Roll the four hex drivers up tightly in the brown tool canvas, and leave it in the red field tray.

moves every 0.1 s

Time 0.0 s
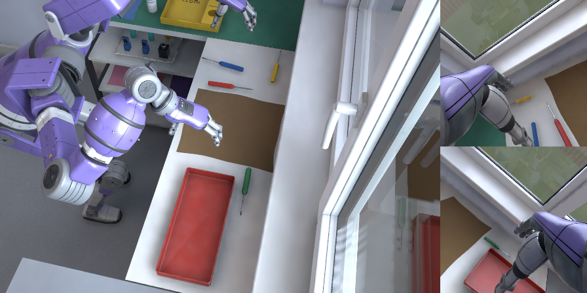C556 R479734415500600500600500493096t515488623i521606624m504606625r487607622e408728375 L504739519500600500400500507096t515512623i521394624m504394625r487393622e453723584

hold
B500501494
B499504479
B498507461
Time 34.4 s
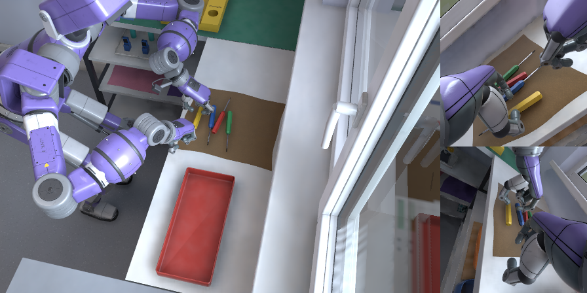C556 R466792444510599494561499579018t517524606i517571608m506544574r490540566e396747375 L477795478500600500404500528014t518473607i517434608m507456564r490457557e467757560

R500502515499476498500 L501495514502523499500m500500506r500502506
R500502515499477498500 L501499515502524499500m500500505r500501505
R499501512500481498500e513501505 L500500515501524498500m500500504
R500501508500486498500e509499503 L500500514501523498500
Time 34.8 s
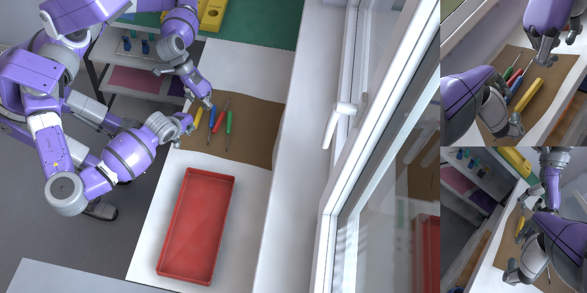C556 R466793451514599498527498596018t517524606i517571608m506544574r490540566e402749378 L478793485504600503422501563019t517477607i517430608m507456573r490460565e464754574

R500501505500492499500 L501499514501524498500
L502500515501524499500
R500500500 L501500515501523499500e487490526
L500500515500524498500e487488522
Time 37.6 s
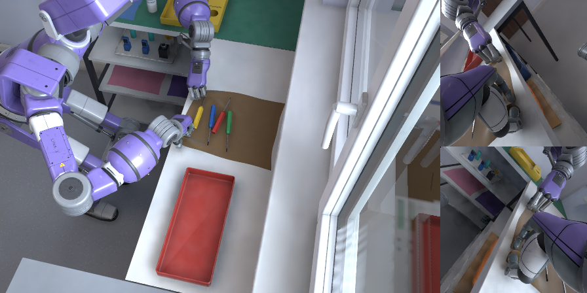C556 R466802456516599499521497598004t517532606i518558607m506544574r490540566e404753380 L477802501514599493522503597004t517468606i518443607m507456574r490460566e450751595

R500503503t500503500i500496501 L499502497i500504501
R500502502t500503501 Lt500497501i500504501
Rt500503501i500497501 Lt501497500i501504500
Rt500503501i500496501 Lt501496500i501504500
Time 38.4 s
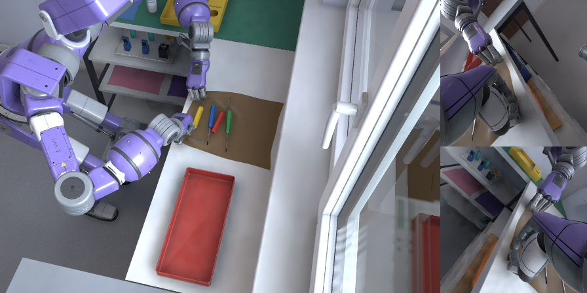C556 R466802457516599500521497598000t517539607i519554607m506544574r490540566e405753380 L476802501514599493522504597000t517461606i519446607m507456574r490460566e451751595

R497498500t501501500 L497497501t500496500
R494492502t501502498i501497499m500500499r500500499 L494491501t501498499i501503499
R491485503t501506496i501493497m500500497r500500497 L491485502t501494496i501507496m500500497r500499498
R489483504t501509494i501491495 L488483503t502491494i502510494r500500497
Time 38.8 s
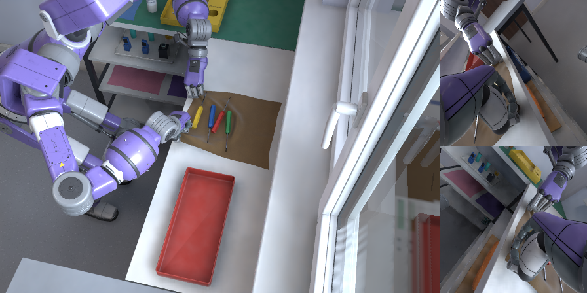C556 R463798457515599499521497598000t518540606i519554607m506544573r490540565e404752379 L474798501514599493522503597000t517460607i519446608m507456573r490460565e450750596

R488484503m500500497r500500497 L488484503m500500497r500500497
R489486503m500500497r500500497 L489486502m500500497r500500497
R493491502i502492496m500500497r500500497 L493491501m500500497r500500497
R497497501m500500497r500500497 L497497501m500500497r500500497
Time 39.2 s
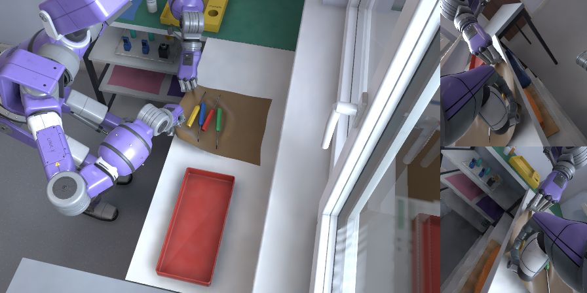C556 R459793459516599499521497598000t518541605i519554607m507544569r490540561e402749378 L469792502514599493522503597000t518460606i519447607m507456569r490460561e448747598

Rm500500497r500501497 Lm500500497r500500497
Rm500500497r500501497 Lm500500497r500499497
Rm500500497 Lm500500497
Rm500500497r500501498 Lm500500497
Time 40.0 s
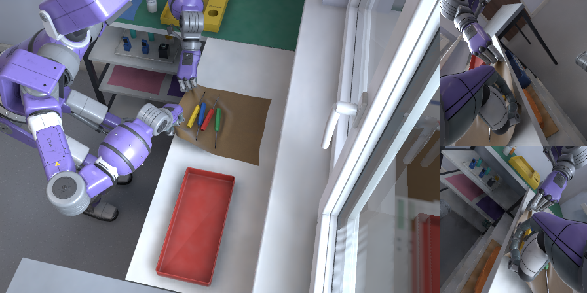C556 R459793459515599499521497598000t517541605i522553607m506545563r490543556e402749378 L469792502514599494522503597000t518460606i519447607m507455563r489457556e448747598

hold
hold
R510488496500498501500 L509487497500498501500
R522477493500496502500 L519476494500497502500
R533475492501497503500e523489509 L530474492501498503500
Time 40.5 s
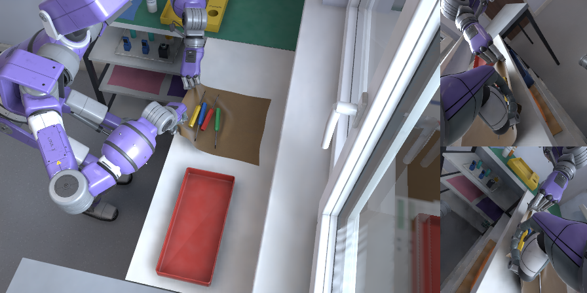C556 R463788457514599500518498598000t517541605i522553607m507545563r490543555e405748379 L473787501512599494520504598000t518460606i519447607m507455563r489457556e451746596

R540479491501499505500 L538479491501499505500e520492477
R545486490501500506500 L544487490501499506500e521495473
R546496490501500506500 L545499490502500506500e521499469
R541511491501500506500 L540513491502500505500
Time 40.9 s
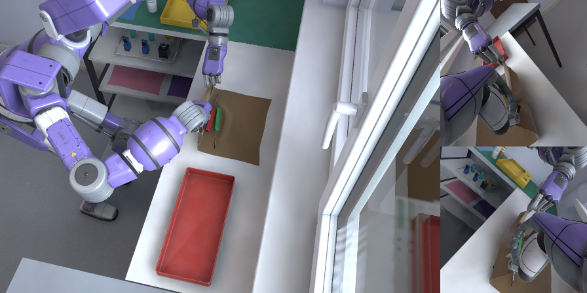C556 R481782453505600502517497599000t517541605i522553607m507545563r490543555e418745387 L491782497504600496519503598000t517460606i519448607m507455563r489457556e459744585

R536522492501501505500 L534523492501500504500
R525528495 L523528496501500503500
R514526497t502508496 L514525498
R505515498t502504498i498496497m500499503r500499502 L505515500t501496497i501504498m500501502r501501502
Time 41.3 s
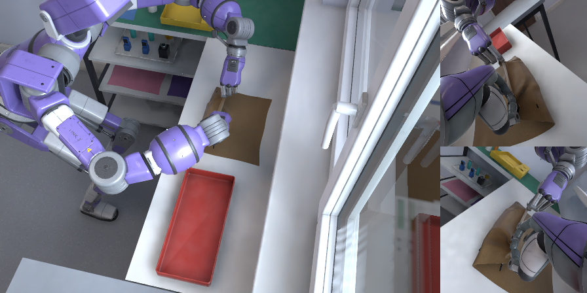C556 R492792451500600503518497598000t517541605i522553607m507545563r490543555e426750394 L501792495498600497519503598000t517460606i519447607m507455563r489457556e464749576

Rt501496500i497503499m500498507r500499505 L501505500t500504500i499496500m499501506r501501505
R501501500500500500500t501490502i497510500m500499506r500496507 Lt500509501i498489501m499501510r500502509
Rt501489502i497510500m500499508r500497507 Lt501510502i498489501m500501509r500502508
R500500500t500493501i498508501m500500506r500500506 Lt500507501m500501504r500501505
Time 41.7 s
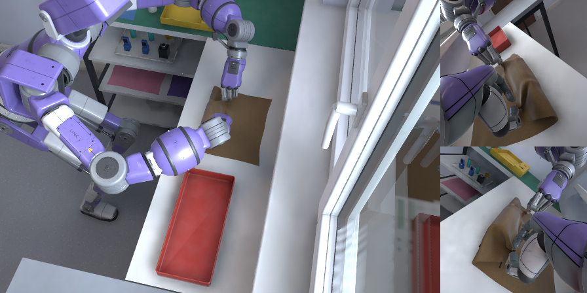C556 R493793451501600503518497598002t518534606i519559607m507543569r490540562e426751394 L502793495499600497519503598002t517466606i518440608m506457571r490459563e464750576

Ri499502501 Lt500502500m500500502
Lt500500499
hold
hold
Li500501500
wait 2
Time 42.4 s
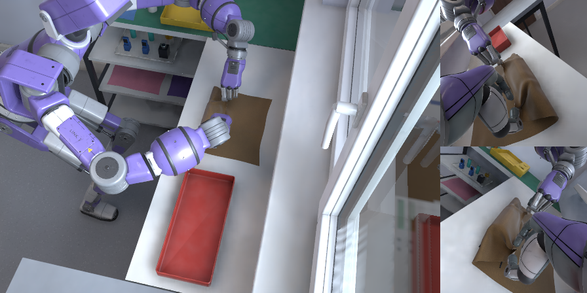C556 R493793451501600503518497598008t517530607i518564608m507543574r490541566e426751394 L502793495499600497519503598008t517470606i518436608m506457574r490460566e464750576

R509489498t500495499i500505499 L510490498500500499500t499506500i499495500
R520481494499500498500t499493500i499507499 L521481496499500498500t499507501i499493499
R532488489499500495500 L533488495499501495500
R541501484498500492500e519495520 L544501495499502492500t500502500e510496473
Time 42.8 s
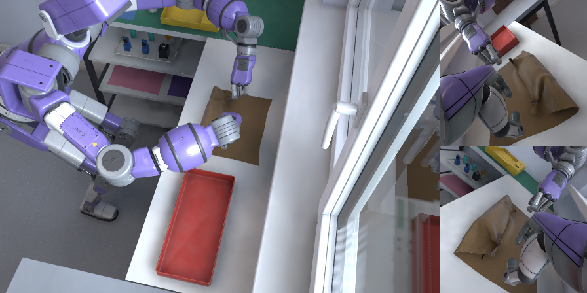C556 R503788447505600502517497598018t517523607i517570607m507543574r490541566e430748398 L513788493504600496520503598018t517476607i517430607m506457574r490460566e466748571

R546509482498500491500e520496524 L549509495499502491500e509498468
R544510482498500490500 L547510496498502490500e509500467
R538510485498500491500 L541509496498502491500
R529507488498500493500 L531507497499501493500
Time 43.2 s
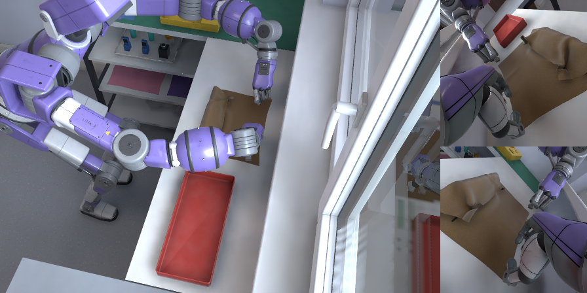C556 R521792441517598500517497599019t516523607i517571607m507543574r490541566e439747410 L532792492516598493523503597018t517476607i517429607m506457574r490460566e470747556

R517503493 L517504498
L505501500500500498500
hold
R500501500499500499500 L500500500
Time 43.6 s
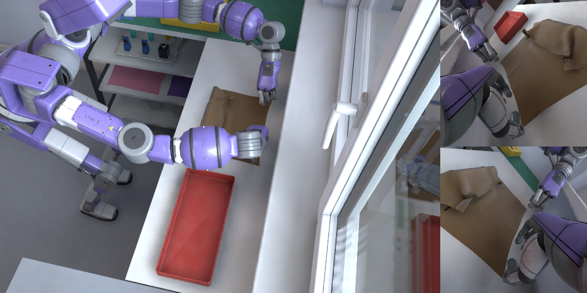C556 R524793439520598499517497599019t516523607i517571607m507543574r490541566e441746414 L535793492518598493524503597018t517476607i517429607m506457574r490460566e471747552

hold
hold
R502511498501506500500 L504511498
R504521497502511500500 L507522497
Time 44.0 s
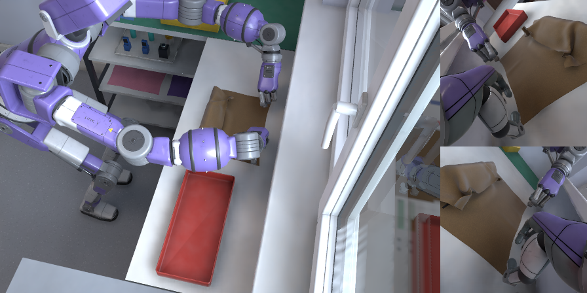C556 R525796439520598498522497597019t516523607i517571607m507543574r490541566e441748413 L536796491518598493523503597018t517476607i517429607m506457574r490460566e471748550

R503523497502509500500 L505524497
R501517499501504499500t500503499i500498500 L502517499t500497500i500502501
R500510501t501505499i501495500 L500509499t501495500i501504501
R501503503t501505500 L499503497i501505500
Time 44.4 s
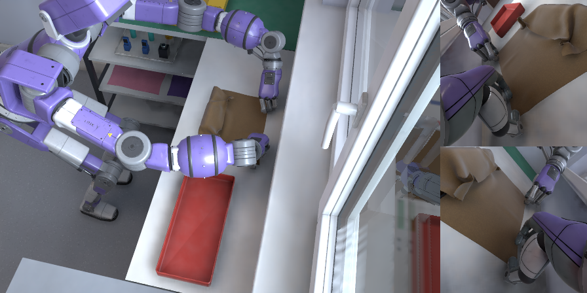C556 R525802439521598499528496596014t516526606i517567607m507543574r490541566e439752412 L537802490519598493523503597013t517473606i517432608m506457574r490460566e471751546

R501503504i500495501 L499503496i501505500
R501502504i500496501 L499503496i500505500
R501503504t501501501i501495501 L499502496t500499500i500505500
R501503504t501502500i501495500 L499502496t500498500i500505500
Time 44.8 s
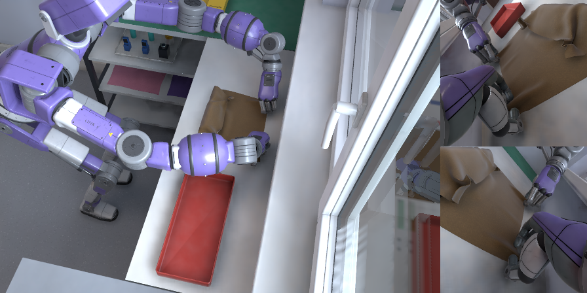C556 R526802440521598499528495596008t517529606i518561608m507543574r490541566e440752413 L536802489519598493523502597008t517470606i518438607m506457574r490460566e471751545

R501503503t501503500i501495500 L500502496t500497500i500505500
R501503503t500503500i500495500 L499502496t500497501i500504501
R501503504t500503501i500496501 L499502497t500497501i500504501
R500503504t500503501i500496501 L499502497t500497501i500504501
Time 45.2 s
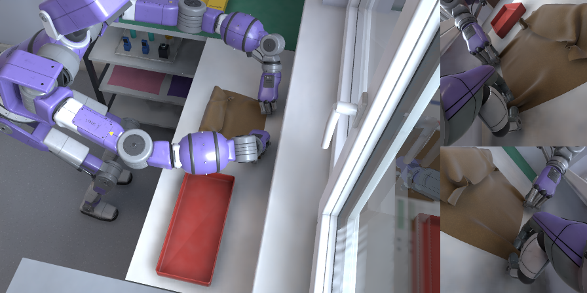C556 R526802442521598499528495596001t517533606i519555607m507543574r490541566e440752413 L536802487519598493523503597002t517467606i519444608m506457574r490460566e471751544

R500503502t500504501i500496501 Lt500496500i500505500
Rt501500500i501495500 L500503499i501505500
Ri501496500 Lt501500499i500501499
Ri501496499 Lt501497498i501503498m500500499r500500499
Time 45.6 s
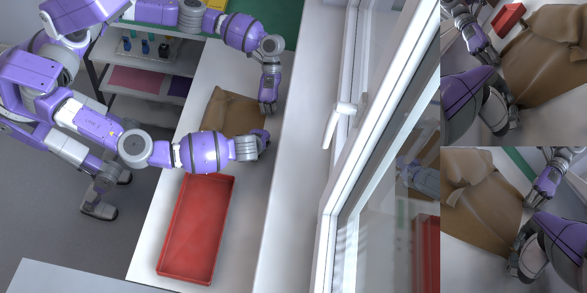C556 R526801442521598499528495596000t517534606i520551607m507543574r490541566e440752414 L536802487519598493523503597000t517464606i519447607m506457574r490460566e471751544

Rt500502499i500499499 Lt501493496i501506496m500500497r500500497
Rt500506498i500496498m500500497r500500497 Lt501491496i501509496
R499502499t501510496i501493496 L500501501i501508497m500500497r500500497
R497493500t501509496m500500497r500500497 L498493501m500500497r500500497
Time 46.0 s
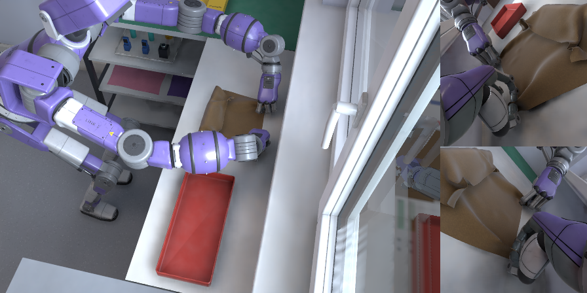C556 R526801443521598499528495596000t517536606i519551607m507543572r490541564e440752413 L536801486518598493523503597000t517462605i524450607m506457571r490460562e471751544

R494484501t501509496i502492495m500500497r500500497 L494483502t501492496m500500497
R490477502m500500497r500500497e492489483 L490477503m500500497r500500497e500490524
R487477502i502491495m500500497r500500497e490488481 L487478504t502492496m500500497
R490486501m500500497r500500497 L491486503m500500497r500499497
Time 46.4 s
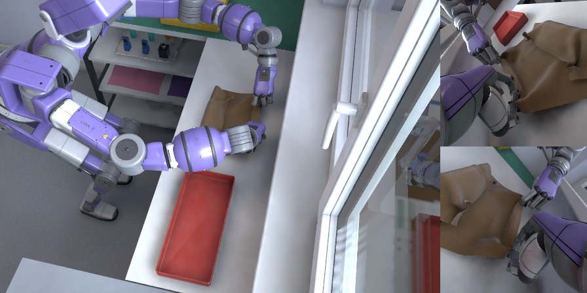C556 R522793444521598498528496596000t517537606i519551607m507544568r490541560e437749407 L531793487519598493523502597000t517461605i524450607m506457567r490460559e471748552

Rm500500497 L496495502m500500497
Rt501509496m500500497r500501497 Li496507496m500500497r500499498
Rm500500497 Lm500499498r500499499
Rm500501498 Lt502492496r500499499
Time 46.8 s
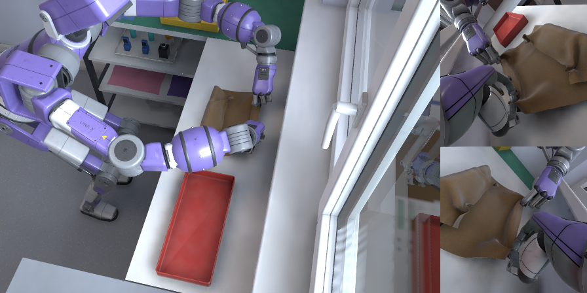C556 R521792444521598499528496596000t517537606i519551607m507544564r490542557e436748406 L531792487519598493523502597000t516461605i523449608m506456563r490458556e470747554

Rm500501498r500501499 Li498508495m500499499r500499499
R498492500 L498492501
R494478501r500501499 L494478502i499509494
R487466503 L487466503
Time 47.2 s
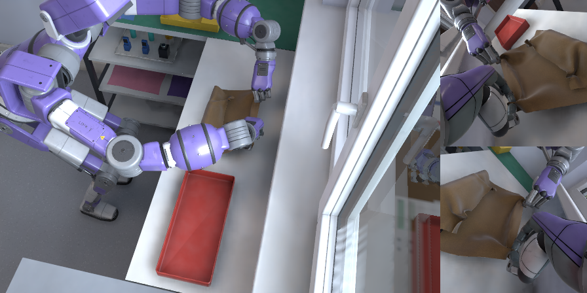C556 R519786444521598499528495596000t517537606i519551607m507545563r490543556e435747404 L529786488519598493523502597000t516462605i520449608m506455563r490457556e470746556

R479462505 L478462505
R472463506 L470464507
R466469507e481485477 L465469508
R461475508 L460475508e490489532
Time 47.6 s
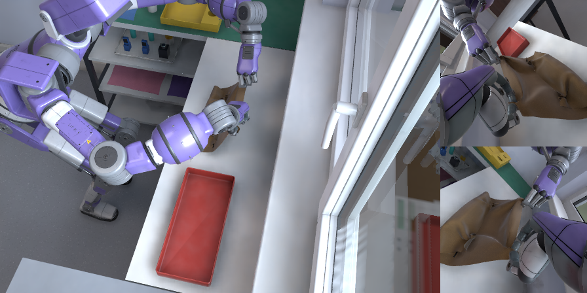C556 R506771447521598498528496596000t517537606i519551607m507545563r490543555e429740395 L516771491519598493523502597000t516462605i521449608m506455563r490457556e468740568

R457482509 L457482509e488491532
R455490509 L455490510e487496530
R454498510 L453497511e484500532
R455507510 L454506510500500500500e484503529
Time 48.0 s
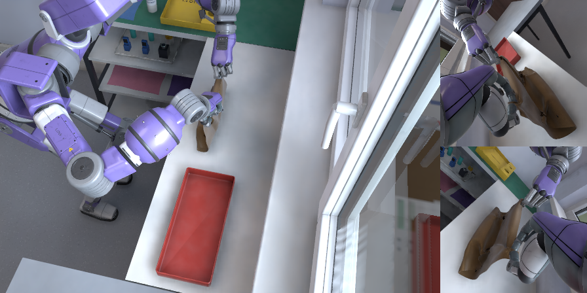C556 R487768451522598498528496596000t517537606i519551607m507545563r490543555e417738385 L496768495520598493523502597000t516462605i521449608m506455563r490457556e462738582

R456516509500500499500 L455515510500500499500e483506527
R459523508500500498500 L458523509499501498500e482508525
R464528508500499497500i502490494 L463528508499501498500e482509524
R470531507500499497500 L469531507499500498500
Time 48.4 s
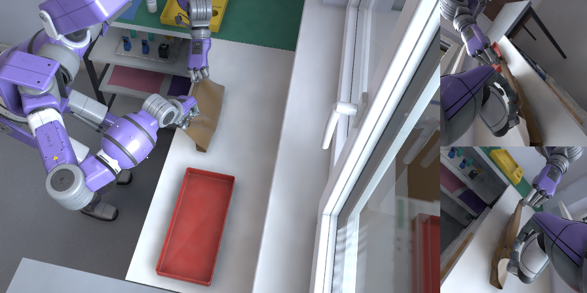C556 R470778454526597498528495596000t517537606i519551608m507545563r490543555e405741378 L479778498524597492523502597000t516462605i521449608m506455563r490457556e454741593

R476531505499500497500 L476531505499500497500
R481529503499500498500t502510495 L480530504499501497500
R484526503500500498500 L484527504499501498500
R490518502500500498500t501508496i501492495m500500501r500500501 L489519503500500499500t502493497i500508495m500500501r500500501
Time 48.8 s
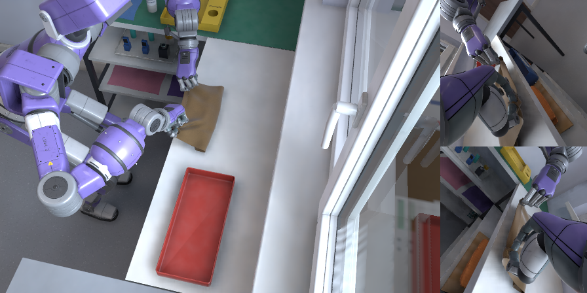C556 R463790456530595497528495596000t517537606i520551608m507545563r490543555e398746376 L471790500528596491524502597000t516462605i521449608m506455563r490457556e449746598

R495509501t501502498i500501498m500499505r500499505 L495508501500500499500t502499499i499501498m500501505r500501504
Rt500496501i498510500m500499506r500497507 Lt502506501i499491500m500502508r500501505
R500500500t500493502i498512501m499498508r500499506 Lt502508501i498488500m500500506r500503507
Rt500493502i498511501m499500506r500499506 Lt501508502i498489501m500500506r500502507
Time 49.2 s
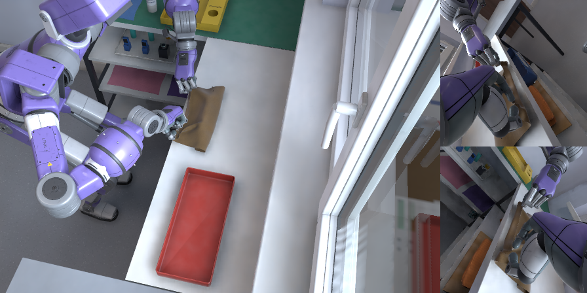C556 R462791456530595496528495596002t517534607i519559608m507543569r490541562e397747376 L470791500528595491524502597002t518466606i519441607m506457570r490459561e448747599

Rt500497500i499505500m500500505 Lt500504501m500500505
Lt500501500m500500503
Li500501500
Li500501500
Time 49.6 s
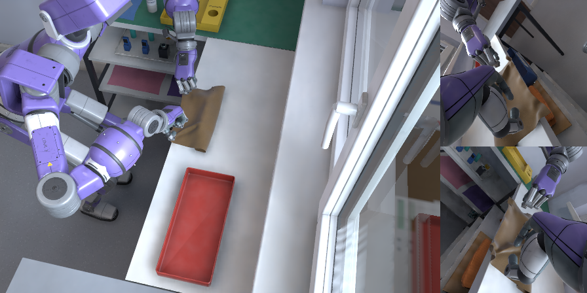C556 R462791456530595497528495596008t517531607i518564608m507543574r490540566e397747376 L471791500528595491524502597009t518470606i518436608m506457574r490460566e448747599

hold
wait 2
R504488499 L504488500
R508476499500501500500t500497500i500502500 L510476502500499501500t499503500i499497500
R511474502500507501500t499491501i499508500 L515476514500494503500t499506500i499494499
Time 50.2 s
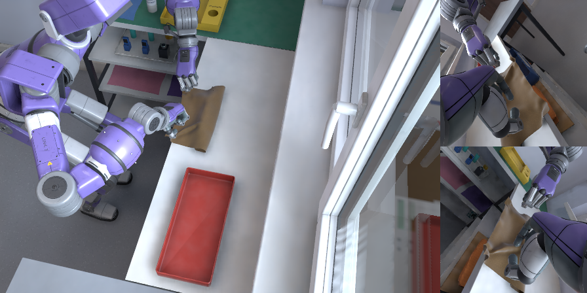C556 R464786456530595496528495596009t517530607i518565608m507543574r490540566e399745376 L472786500528596491523502597009t518471606i518436608m506457574r490460566e449745598

R513479506501514503500t499487500i498513500 L518483529499489506500i499495500
R513488510501520505500t498485506i498516507 L518490541498486508500
R512497511501523505500t498485512i498517515e523496510 L517496544498485508500i500499500
R511501512502525505500t499484515i499517515e524497512 L515499540499487507500
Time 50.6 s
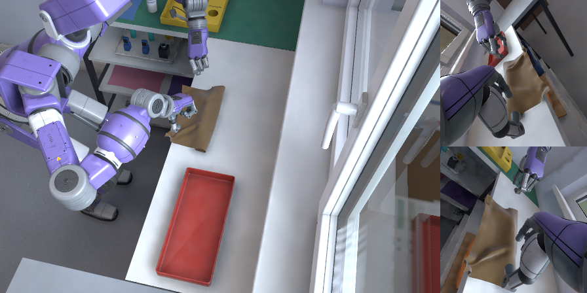C556 R469780459522597491553496584036t515513614i515584617m507543574r490540566e407743380 L480781516519598493504506600017t517476606i517431608m506457574r490460566e438742607

R511501512503526504500t501487511 L511499530499490505500
R511502511503526504500 L506500516499494503500
R511501511504526504500
R511501512504526504500t499499500 L500500500
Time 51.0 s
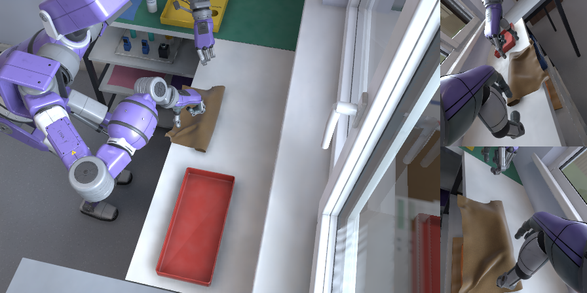C556 R473781464511599489582497558054t516500625i515595625m507543574r490540566e418744386 L482781524515599493494508600017t517476606i517430608m506457574r490460566e433741611

R511501512504526503500
R510502511504525502500e522500519
R510502511505525502500e521500520
R511501511505525502500e521501521
